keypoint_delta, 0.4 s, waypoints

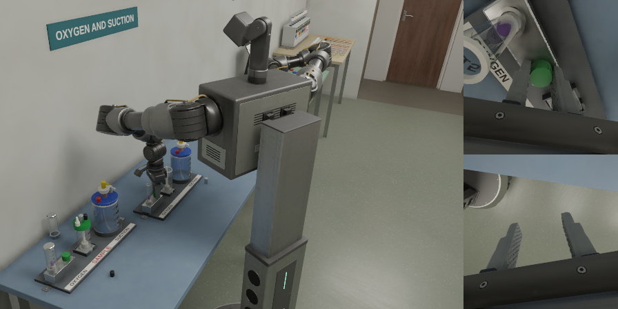R 196 768 1788, 0 100 0, 0 0 100, 52. L -275 992 1517, 0 100 0, -49 0 87, 26. Base. Camera 1052, 3 46 89, 100 -6 0

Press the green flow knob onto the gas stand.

R500500500 L500500500493499512506499487 B500500500
